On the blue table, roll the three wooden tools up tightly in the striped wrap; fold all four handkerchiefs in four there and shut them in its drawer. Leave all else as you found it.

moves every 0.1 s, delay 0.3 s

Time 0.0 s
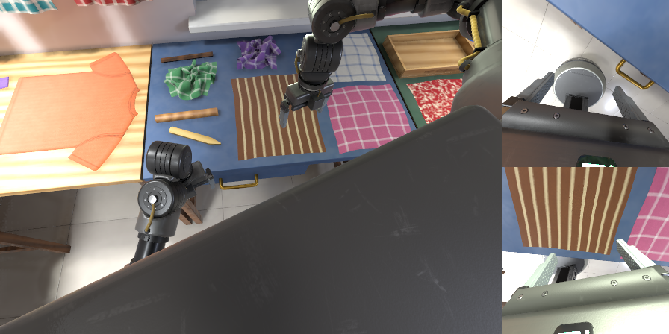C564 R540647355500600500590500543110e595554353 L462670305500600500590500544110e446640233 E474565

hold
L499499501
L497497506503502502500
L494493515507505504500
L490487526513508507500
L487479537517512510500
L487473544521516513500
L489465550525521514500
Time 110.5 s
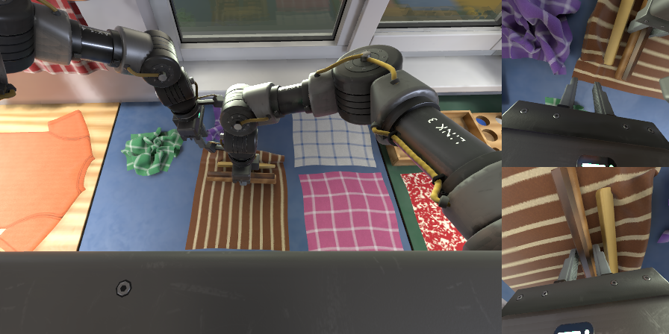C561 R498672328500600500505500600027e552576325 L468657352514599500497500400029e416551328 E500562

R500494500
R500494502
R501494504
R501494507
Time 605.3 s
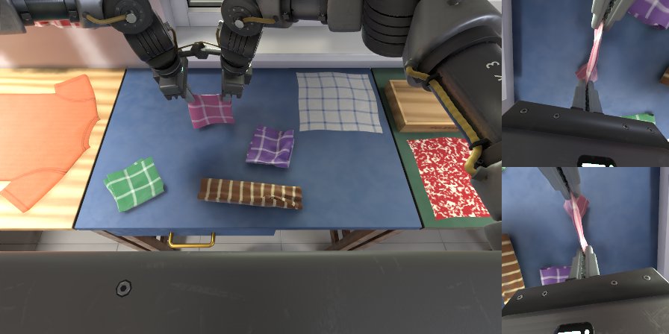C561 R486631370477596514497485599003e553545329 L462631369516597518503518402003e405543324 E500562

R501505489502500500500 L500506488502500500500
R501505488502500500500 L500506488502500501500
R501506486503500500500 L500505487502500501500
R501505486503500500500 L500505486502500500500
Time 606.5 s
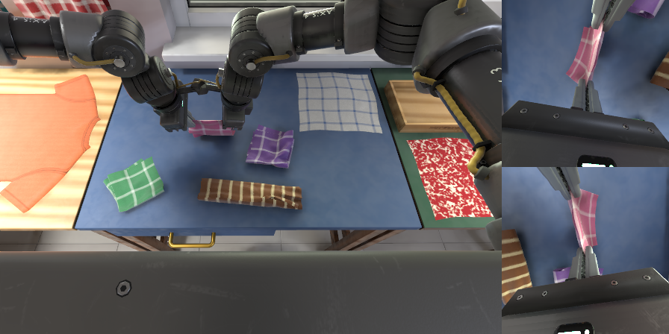C561 R487639354477594524497475597003e559549330 L463639354516595527503527404003e397549322 E500562

R501514483504500500500 L500514484504500500500e499509499
R501514484504500500500 L500514484504500500500e498514498
R501514485504500500500 L500515484504500500500e499513499
R501515484505500500500 L500515484504500501500e500515500
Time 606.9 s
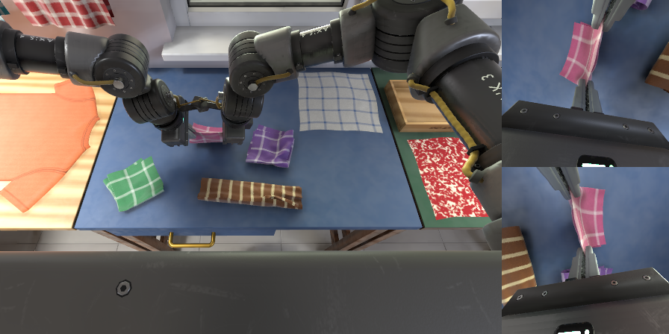C561 R487644348477593528497470595003e558553330 L463644348515594532503532405003e397553321 E500562

R501514485505500500500 L500514486504500500500e500515498
R501513486504500500500 L500513486504500500500
R501511488503500500500 L500512487504500500500
R501510489503499500500 L500511488504500501500
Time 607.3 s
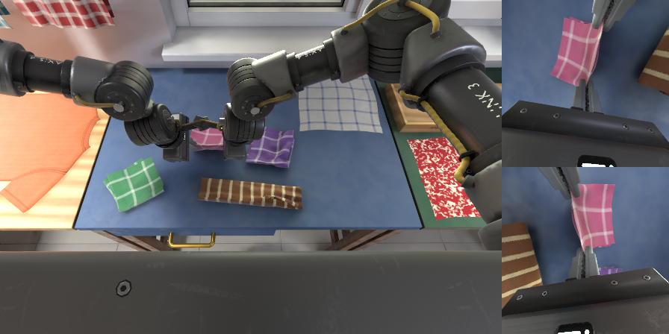C561 R487650342477591534498464593003e557557330 L463650342515592537503537407003e396558321 E500562

R501509489503499499500 L500510489503500501500
R501509490503500499500e492505499 L500509490503500500500
R500507492503500500500e492504498 L500507492502500500500
R500505494502500500500 L499506493502500500500
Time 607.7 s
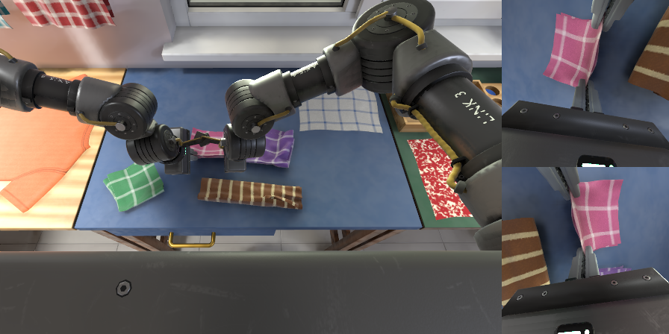C561 R487654337476589538497460592003e556561329 L463654337515590542503542409003e397564320 E500562

R501503496
hold
hold
R500500500
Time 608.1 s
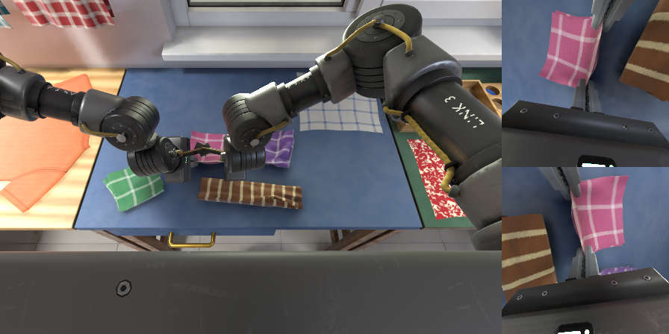C561 R487657334477588541497457590003e553563329 L463657334515588545503545411003e397567319 E500562

hold
R500500500500500500510 L500501499500500500505
R501499500500500500505
R501499499500500500510 L500500499499500501510
R500498499 L500499500
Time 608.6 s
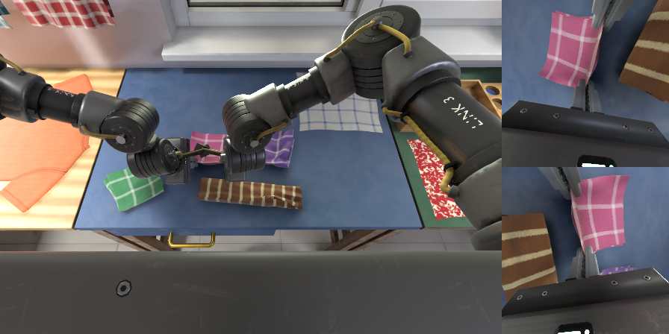C561 R487657334477588541497457590003e553564329 L463657334515588545503545411003e396568319 E500562

R499498499500500500516 L501497499500500500507
R500497498 L500497498
R500495497500500500504 L500495497
R500492495499500500500 L500492495498500500500
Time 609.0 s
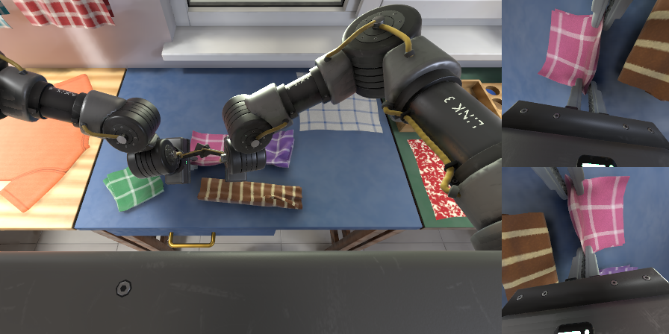C561 R488657334477588541497457590003e553563329 L463657333515588544502545411013e397567319 E500562

R500488492498500500500 L501488493497500500500
R500485490496500500500 L500484491496500500500
R500484489496500500500 L500484489496500500500
R500486491496500499500 L500486490496500500503
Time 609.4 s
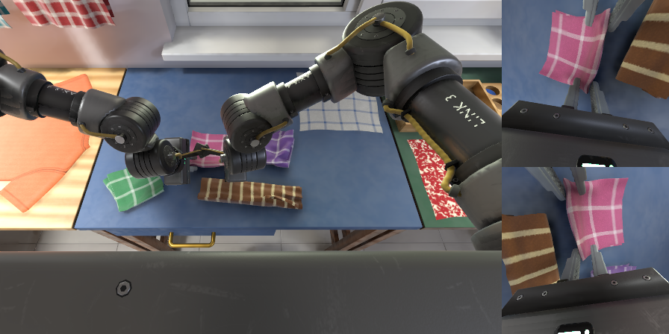C561 R488655333477588540497458591021e553562329 L463655332515589544503544410020e398566320 E500562

R502486494495501499497 L501487494495500500500
R506487500493501498500 L501487501493500501500
R511486505491502496500 L502485506491500501492
R515484508489502495496 L502484508488500501500
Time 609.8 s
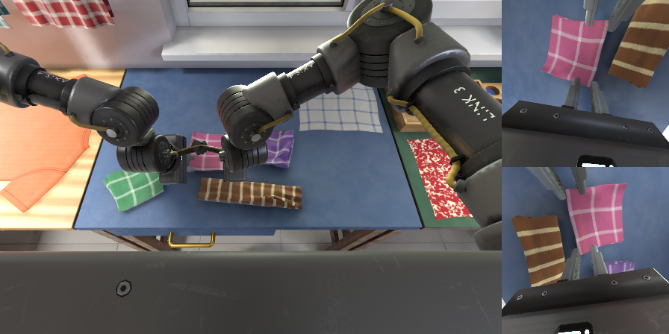C561 R488649329477590536497462593021e552558329 L463649328515591539503539408020e399560322 E500562

R516484509489502496492 L501484508488500501489e498477501
R517486511491502496500 L501486509489501501500e500480500
R521490516494501497500 L503490513491501501500e504486502
R526494524497501497500 L504494518493500501500
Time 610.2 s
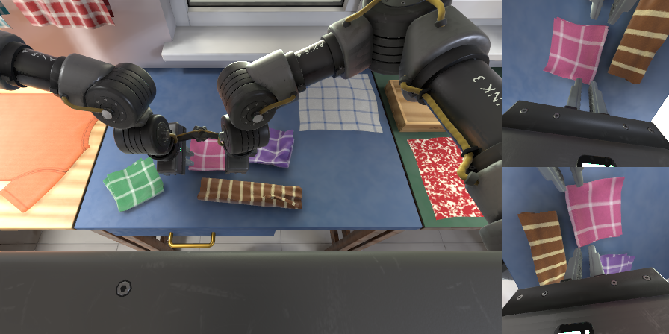C561 R491643330482595526498473596014e556552330 L464643330514595528502528404014e399552322 E500562

R531497532499501498497 L504496523495500502497
R536499538500501498500e530492500 L504498526496500502500
R535499539500500498495 L504498526497500502495
R530498534 L504499522498499501500
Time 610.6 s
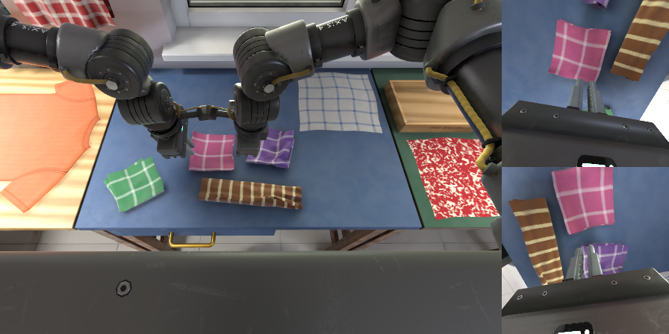C561 R499639336486598517498482598010e564548331 L465640335513598516501516401010e400547323 E500562

R520499523500500499500 L503499516
R510499511
L500500502500500500500
hold
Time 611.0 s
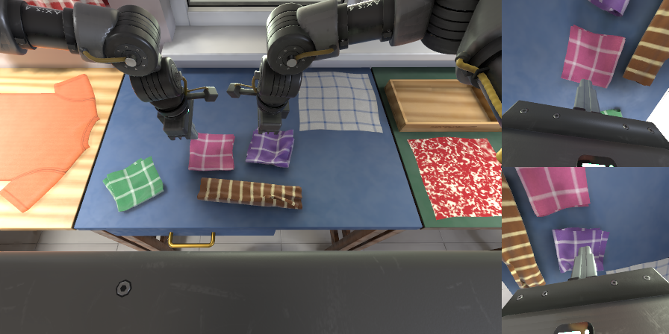C561 R512638350489598517498483599000e575545331 L466638344511599511501511401000e404545324 E500562

hold
hold
B500500492
B500500478
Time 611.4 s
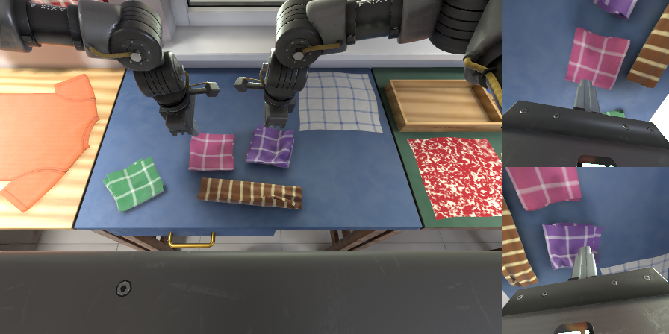C561 R515638353489598517498483598000e577545331 L466638347511599511502510401000e405545325 E500562

R501500500 L501499500 B500500461
R503500500 L503499500 B500500448
L503499500500501501500 B500500436
B500500429
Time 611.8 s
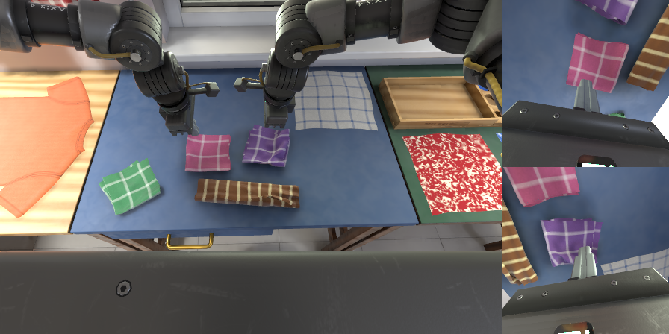C561 R515638353490598517498483598000e576545332 L467638347511599511502511401000e404545323 E500562

R501500499 L501500500 B500500424
B500500424
B500500427
B500500433
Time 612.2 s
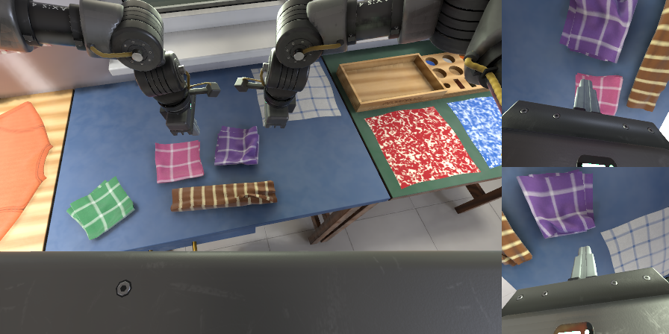C561 R515638353489598517498483598000e574545332 L467638347510599511501510401000e403545322 E500562

B500500444
R499499500 L499499499 B500500458
R498499500 B500500473
R497499500 L497500499
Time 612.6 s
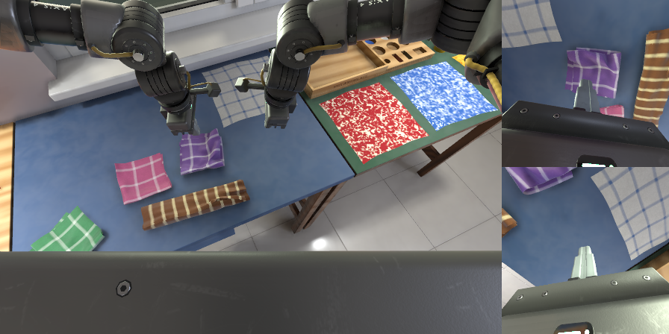C561 R515638353489598517498483598000e575545332 L467638347510599510501510401000e404545323 E500562

R497500500
hold
hold
hold
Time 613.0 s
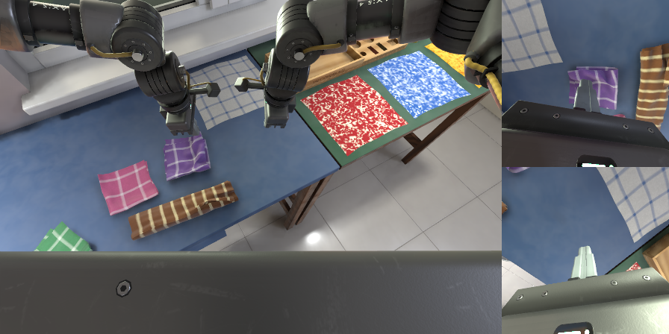C561 R515638353489598517498483598000e577545331 L466638347510599511501511401000e405545325 E500562

R501501502 L502500501
R499504512501497500500 L504504509500497500500
R498508523501493499500 L508508518499493500500
R498512534502490499500 L512512527499489501500
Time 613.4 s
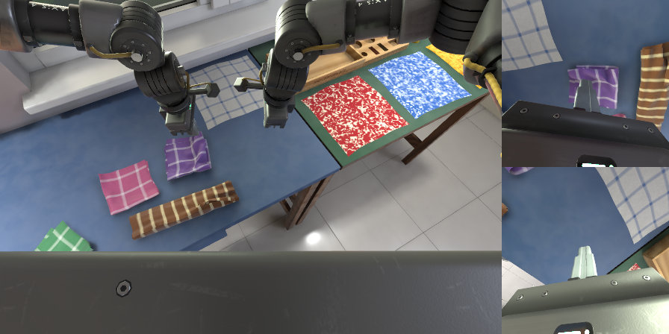C561 R515638354489598517498483598000e576545331 L466638346510599511501511401000e405545325 E500562

R499514539502489499500 L515513531499488501500
R499514541503489499500 L515514533500488501500
R498514540503489499500 L515515531500488500500
R497515537503490499500 L512515528500490500500
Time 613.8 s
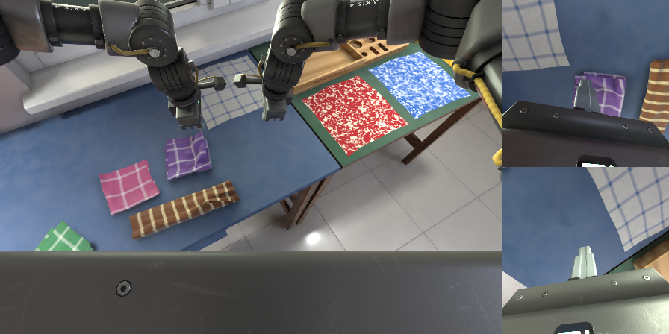C561 R514642363489598518489481598000e574547331 L470642354508599510511509401000e411548327 E500562

R497514533503491500500 L510515524500491500500
R498514528503493500500 L508514521500493500500
R499514524503495500500 L507514517499494500500
R498515521503496499500 L505514514499496500500
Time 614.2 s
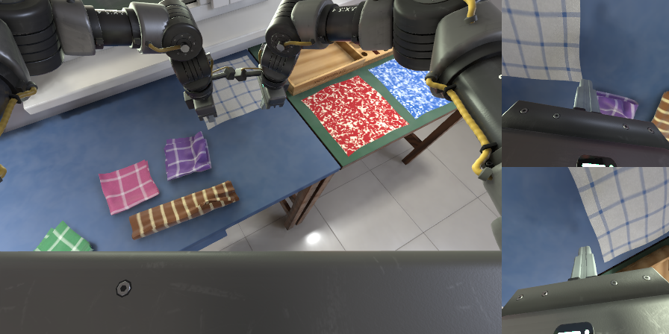C561 R513648379487597519474479594000e567552331 L475648366506599510526508404000e422553329 E500562

R498514518503497499500 L504514512500496500500
R498513514502497500500 L503513509500497500500
R499511510 L502511506
R499509505501499500500 L502510503500499500500
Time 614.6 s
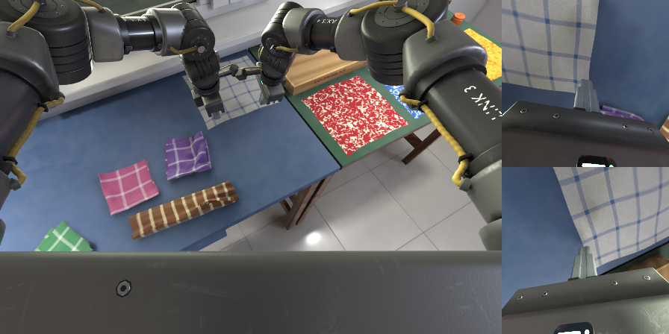C561 R513653388486597521467476591000e558558330 L478653373506599509533507406000e431558330 E500562

R500507501 L500508501
R500505500 L500506500
R500504500 L500504500
R500503500 L500503500
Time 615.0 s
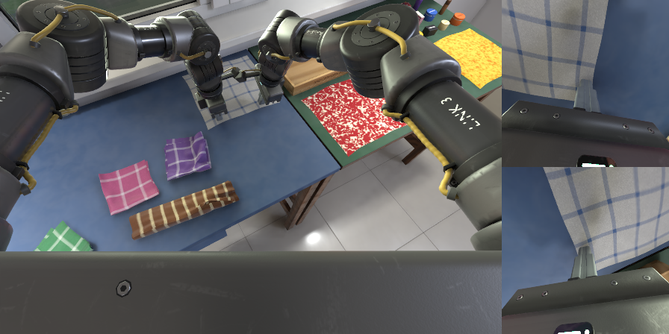C561 R512658391486597522465474590000e553563328 L479658375506599509536507407000e435562330 E500562

hold
hold
R503502496499500500500 L503501496
R506501491498500499500 L506501491e500497501
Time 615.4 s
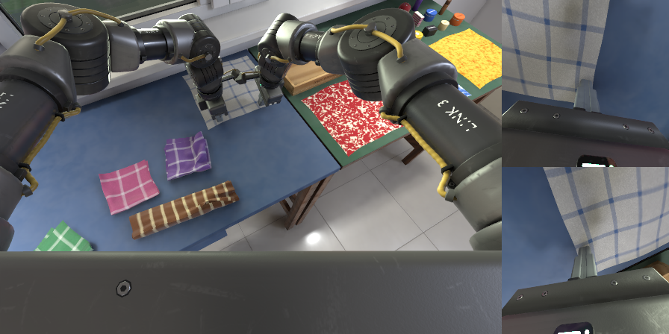C561 R512659392486596522465474590000e552565329 L479659375505599510536507407000e436563330 E500562

R509502487497500499500 L509502487
R511502485497499499500 L511502485499499499500
R512502484496499499500e516491503 L512501483
R512502484496499499500 L512502483
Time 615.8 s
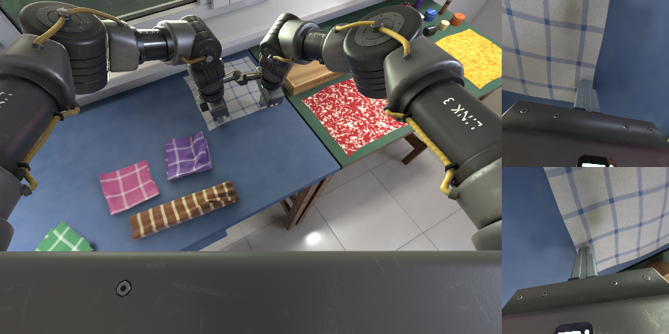C561 R514659390486597521465475590000e554564329 L480659373505599510536507407000e436563330 E500562

R512502483496500499500 L512501482499500500500
R512502481496500499500 L511501481
R512502480496499499500 L512502479499499500500
R513502479497499499500 L512501478499499499500
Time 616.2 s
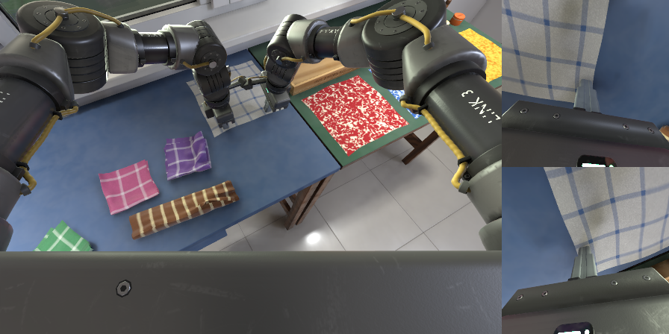C561 R518659384487598517464480591000e560560330 L484659367506599509537506407000e435562330 E500562

R514502477497500499500 L513501476
R515501475497500499500 L514501475499500499500
R516502473496500499500 L516501472498500499500
R517502471496499499500 L517501471e507501500
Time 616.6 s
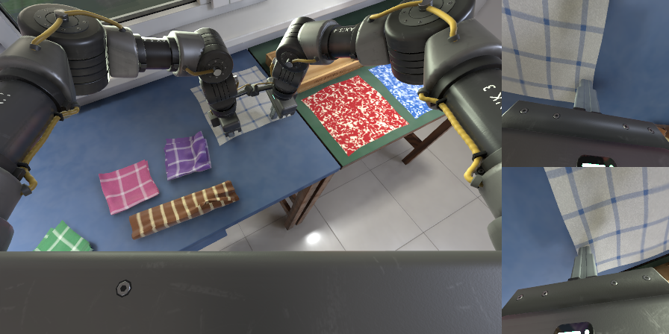C561 R522659376489598513463483591000e568558331 L489659359507599508538505407000e435563330 E500562

R517502470 L517501470
R517502470497500499500 L517501471499500499500
R517502470496500499500 L517501470
R517502470e521497497 L517501470499499499500
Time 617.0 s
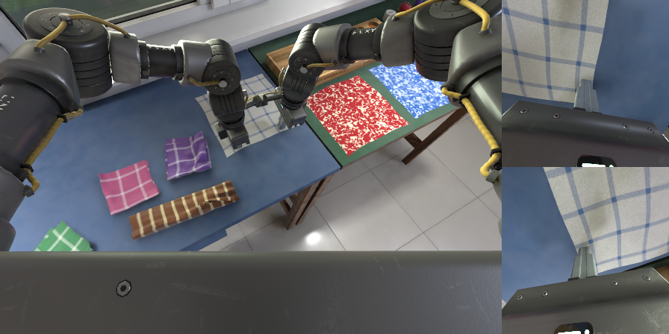C561 R528659366490599509462488592000e577557330 L495659348507599507538503407000e436564330 E500562

R517502470497500499500e521497496 L516501470
R517502471497500499500e519497496 L516501472
R516502474e517498496 L515501474499500500500
R514502476497499500500 L514501476498500499500
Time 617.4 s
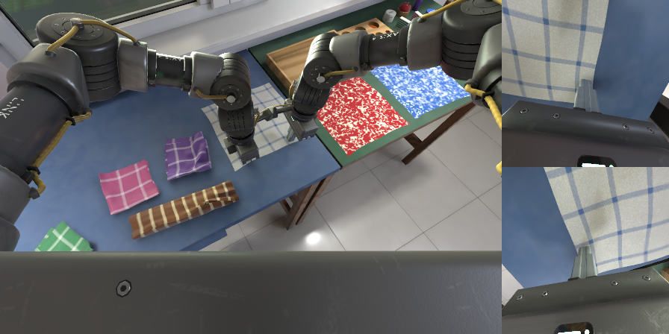C561 R535659354491599506462491592000e586555329 L502659337509599506539502408000e440566329 E500562

R513502478 L513501478
R511502480498500499500 L511501481
R510502483498500499500 L509501484
R508501487 L507501487
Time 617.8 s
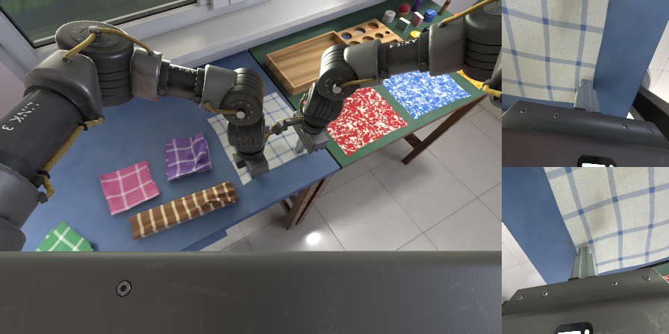C561 R540660344491600503461494592000e593555328 L507660327509599505539501408000e444568329 E500562

R505501492 L504501492
R502501497499500500500
R500501499
hold
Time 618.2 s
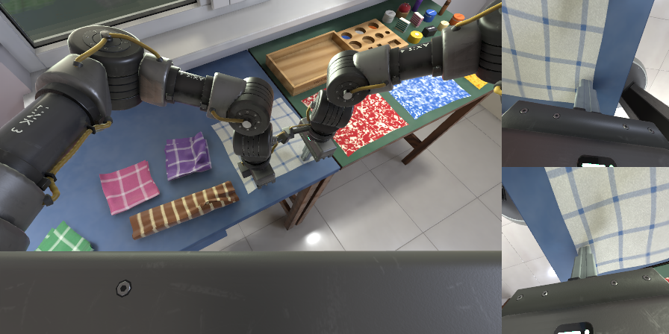C561 R544660338492600501461496592000e597555327 L510660321509599504539500408000e448570328 E500562

hold
R500498500 L500498501
R500495500500500500510 L500495501500500500510e500493503
R500492501500500500507 L499492501500500500507e499489504
R500491501500500500510 L499491501500500500510
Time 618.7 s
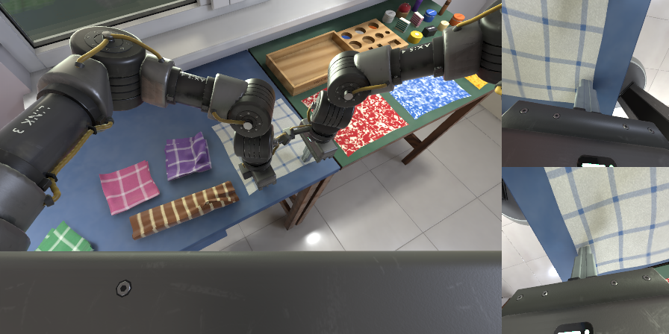C561 R544660338492600500461496592000e598555326 L511660320509599504539500408000e449570328 E500562

R500490506 L496489505500499500500
R500491512499499499507 L493491508499498501506
R499491522499498499500 L487492514499498501500
R498492528499497498506 L483493519499498502512
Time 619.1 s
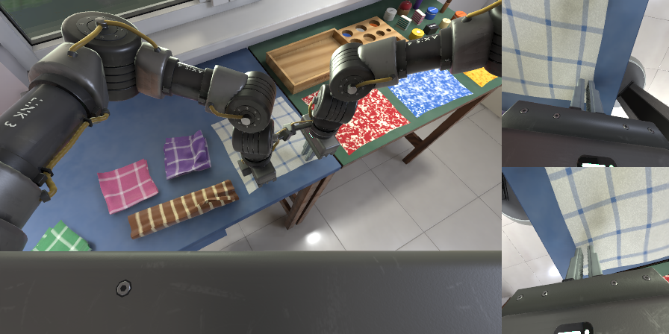C561 R544655338492600500461496592009e598551326 L510655320510599504539500408010e448565329 E500562

R498494531499497498500 L480494522499497502500
R498496532499497498504 L480495522499497502505
R498499531499497499500 L480499521499497502500
R498501530500498499504 L481502521499498502504
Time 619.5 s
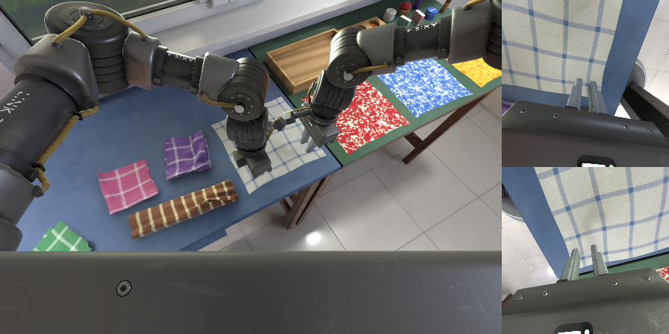C561 R544652346493600499459498591022e596549327 L506652325508600503541500409021e444562330 E500562

R498504529501498499500 L481504520499498502500
R498505528501498499504e477502504 L481505520500498502504
R498507523e479504504 L484507516500498501500
R498506517501499499500e484505501 L489507512500499501500
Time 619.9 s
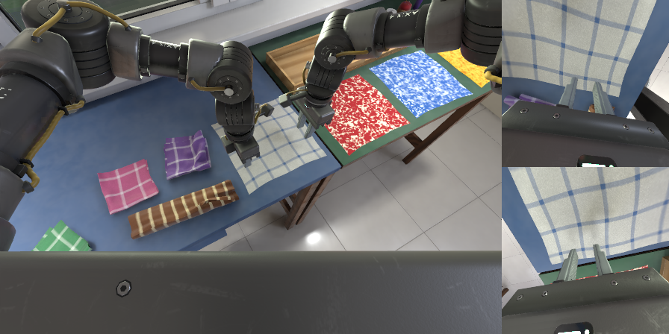C561 R543651358495600497455500589030e588549329 L498651334505600502545500411030e439560330 E500562

R499508508 L494508506
R500508503 L499508502
R501509500 L500508500
R500508500 L500507500
